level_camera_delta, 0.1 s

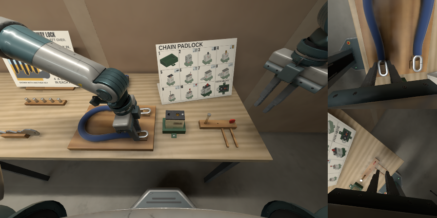R 337 317 278, 0 100 0, 49 0 -87, 22. L -113 467 255, 9 100 0, -1 0 100, 36. Base. Head 0 50. Camera 518, 0 77 64, 100 0 0

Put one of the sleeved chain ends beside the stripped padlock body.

R499500500 L519496522500501504490
